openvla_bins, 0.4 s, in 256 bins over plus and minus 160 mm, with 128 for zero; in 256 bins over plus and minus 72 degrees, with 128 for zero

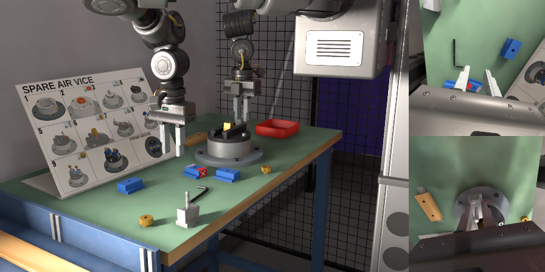R 119 -60 1369, 2 96 28, 82 15 -56, 21. L -77 33 1059, 1 96 27, -83 -14 54, 32. Base. Camera 427, -2 -96 -27

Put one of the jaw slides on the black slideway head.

124 129 123 128 128 128 0 128 128 128 128 128 128 75 128 128 128
